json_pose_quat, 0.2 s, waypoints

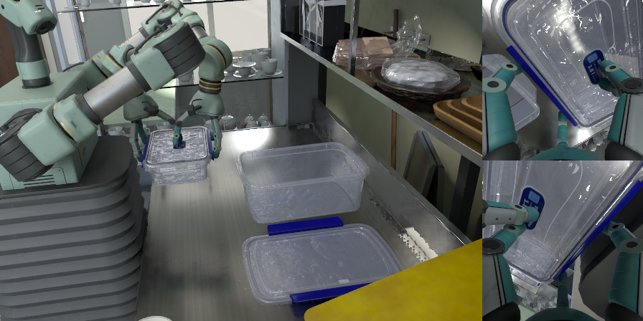R 269 63 207, 22 0 -97, -97 2 -22, 124, tips 0 -70 147, 61 35 146, -60 35 147. L 400 34 208, -23 0 -97, -97 2 23, 124, tips 0 70 147, 61 -35 147, -60 -35 146. Base. Camera 384 -1019 645, 10 90 -43, 99 -14 -5
{"right": {"position": [0.269, 0.063, 0.207], "rotation": [0.079, -0.695, 0.710, -0.080], "gripper": 0.124, "thumb": [0.000, -0.070, 0.147], "index": [0.061, 0.035, 0.146], "middle": [-0.060, 0.035, 0.147]}, "left": {"position": [0.400, 0.034, 0.208], "rotation": [0.081, 0.695, -0.710, -0.080], "gripper": 0.124, "thumb": [0.000, 0.070, 0.147], "index": [0.061, -0.035, 0.147], "middle": [-0.060, -0.035, 0.146]}, "base": [0.000, 0.000, 0.000]}

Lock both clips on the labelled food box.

{"right": {"position": [0.274, 0.062, 0.158], "rotation": [0.082, -0.698, 0.707, -0.085], "gripper": 0.109, "thumb": [0.000, -0.070, 0.146], "index": [0.059, 0.025, 0.147], "middle": [-0.057, 0.026, 0.148]}, "left": {"position": [0.396, 0.035, 0.159], "rotation": [0.081, 0.698, -0.707, -0.084], "gripper": 0.109, "index": [0.057, -0.026, 0.148], "middle": [-0.059, -0.026, 0.148]}}
